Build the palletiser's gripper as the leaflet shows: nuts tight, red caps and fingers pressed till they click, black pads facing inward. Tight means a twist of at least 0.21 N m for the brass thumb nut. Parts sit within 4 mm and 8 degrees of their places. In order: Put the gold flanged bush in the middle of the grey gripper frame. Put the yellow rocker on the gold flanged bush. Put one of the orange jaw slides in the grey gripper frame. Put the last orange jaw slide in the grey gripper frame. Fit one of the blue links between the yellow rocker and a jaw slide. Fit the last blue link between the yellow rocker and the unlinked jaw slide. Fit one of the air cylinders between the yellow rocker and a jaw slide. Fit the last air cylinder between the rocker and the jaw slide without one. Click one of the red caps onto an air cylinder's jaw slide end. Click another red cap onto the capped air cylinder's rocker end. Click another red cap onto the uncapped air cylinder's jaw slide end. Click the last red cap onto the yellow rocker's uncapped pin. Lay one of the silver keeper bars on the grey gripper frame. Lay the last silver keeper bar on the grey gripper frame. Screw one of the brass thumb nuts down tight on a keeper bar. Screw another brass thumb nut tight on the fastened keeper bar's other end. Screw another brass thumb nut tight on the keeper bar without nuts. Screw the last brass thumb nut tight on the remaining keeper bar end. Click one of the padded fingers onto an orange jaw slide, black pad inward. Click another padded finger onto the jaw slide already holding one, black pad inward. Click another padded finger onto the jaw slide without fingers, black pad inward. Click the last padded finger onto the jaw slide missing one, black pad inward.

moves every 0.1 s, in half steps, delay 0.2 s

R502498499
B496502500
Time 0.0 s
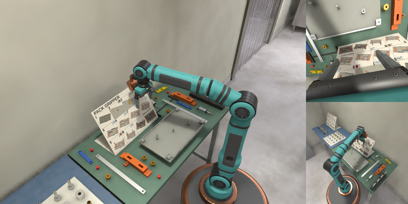C539 R484722526500600500438500421110

B487509499
B474517498
B463525498
B455530498
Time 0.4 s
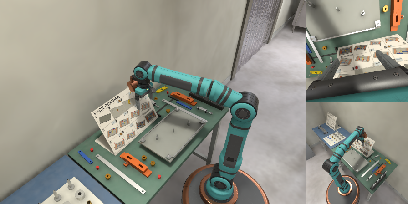C539 R486723520500600500438500422110

B451533497
B450532497
B454530497
B462525498
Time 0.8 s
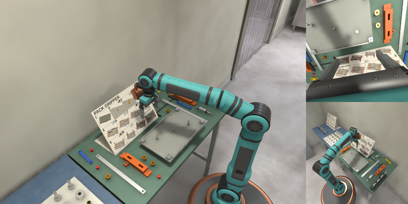C539 R494722498500600500437500422110

B472518498
B485510499
hold
R503498503
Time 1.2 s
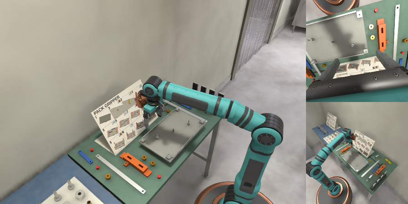C539 R499722485500600500437500422110

hold
hold
hold
hold
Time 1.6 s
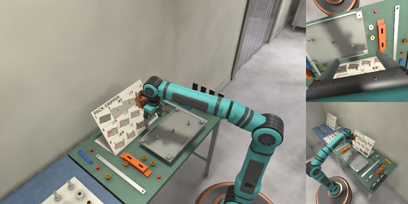C539 R499722485500600500437500422110

R503492500
R504466505
R503434513
R502406532
R503394552
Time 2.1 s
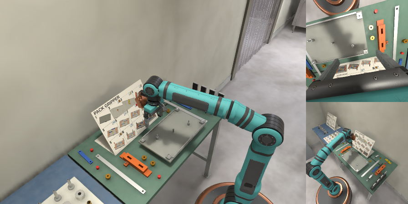C539 R499720486500600500437500422110

R505396576
R506404593
R508416605
R508424612
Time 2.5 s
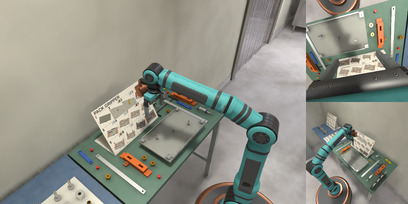C539 R499703495500600500437500422110

R508432617
R508438617
R506456606
R507474587
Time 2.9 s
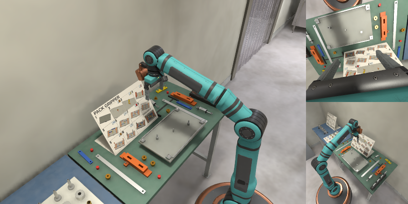C539 R500690513500600500437499422110

R506490555
hold
hold
R502500499
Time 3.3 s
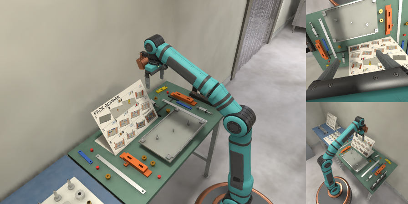C539 R500686527500600500437500422110

R502500499
hold
hold
hold
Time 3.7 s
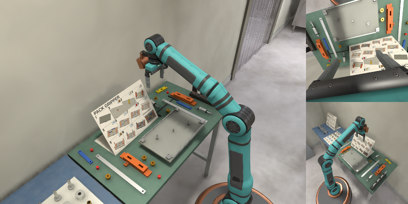C539 R501687527500600500437500422110

hold
R503496497
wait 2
R503496497 E504503
E512509
E517514
hold
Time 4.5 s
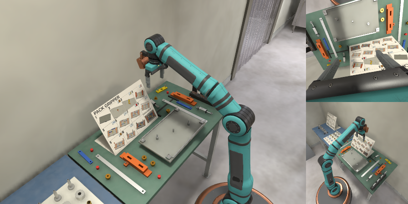C539 R501686527500600500437500422110

hold
hold
hold
hold
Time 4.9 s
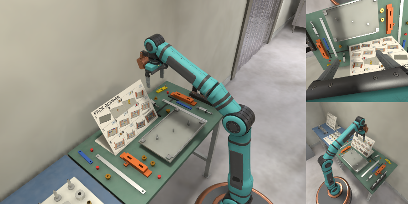C539 R501686527500600500437500422110

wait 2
R503490526500484500493
R503484557500466500482
R501500596500450500500
R502522618500442500490
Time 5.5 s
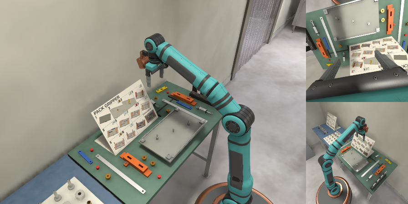C539 R501685531500600500443500418092

R503544628500440500500
R504554629500440500490
R503560629500442500500
R504560628502442499490
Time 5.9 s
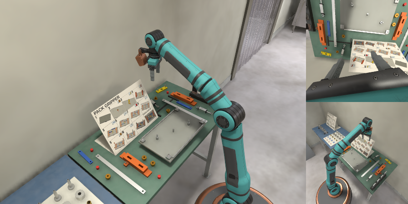C539 R501691551500600500474500404072

R503560628502442500500
R504562626502442500489
R501562626500442500500
R501564624500444500492
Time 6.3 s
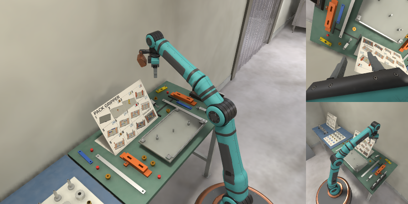C539 R501701573500600500507500400051

R501572620502446500500
R503582612502450500494
R503594598502454501500
R502608583500462500497
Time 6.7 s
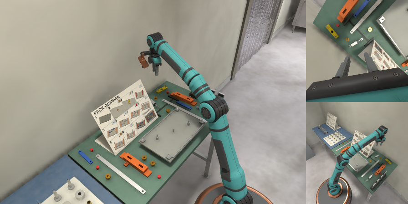C539 R501713594500600500539500408037

R500620563500470500500
R500630544500480500500
R499634523502488501500
R501638510
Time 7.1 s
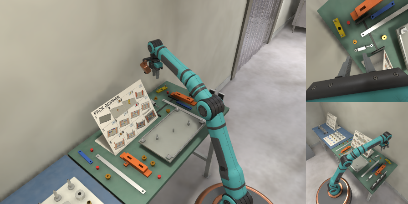C539 R501733606500600499556499417034

R502638501
R501636498
R501622496
R500600497
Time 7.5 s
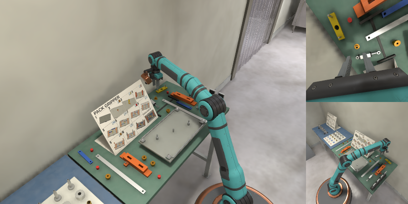C539 R501757608500600500558500418034

R501562496
R501530498
hold
R500500497
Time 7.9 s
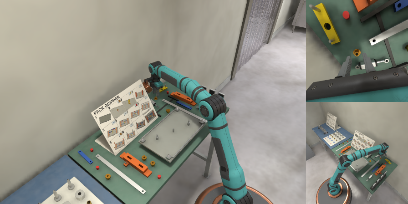C539 R501771608500600500558500418034

R500498497
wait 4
R500496497
hold
hold
R498516496501498498500
R496534495
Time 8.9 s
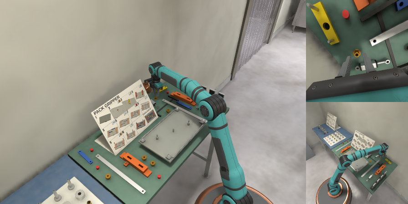C539 R501771608499600500558500418034

R496544495
R499538494
R501520496
R501508496500500500500
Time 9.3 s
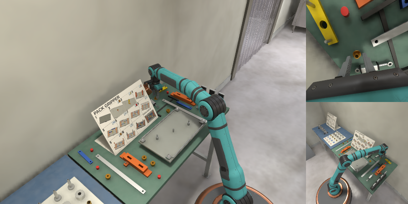C539 R501777608500600500558500419034

hold
R500498497500500500493
hold
hold
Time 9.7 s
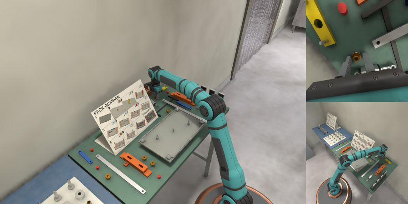C539 R501779607500600500558500419034

hold
R501496498500500500480
hold
hold
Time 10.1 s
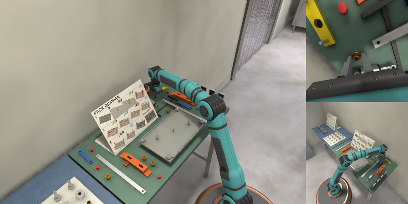C539 R501779607500600500558500419016

hold
R501492496
R502466494
R507434490
R527408473
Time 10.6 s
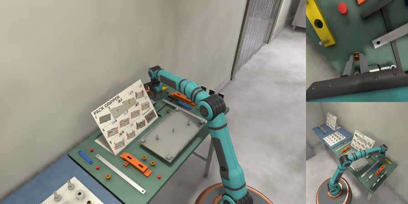C539 R501778607500600500558500419016

R549402452
R571422428
R586446411
R591470398
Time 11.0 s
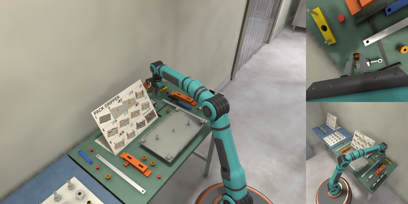C539 R507763601500600500558500419016

R586482387
R571486377
R556488368
R540486362
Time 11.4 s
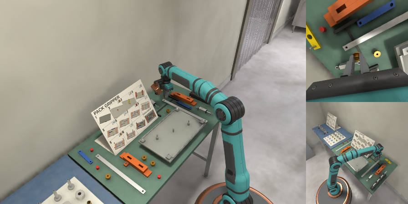C539 R522759583500600501558501419016

R530484359
R521482358
R514482357
R508482355
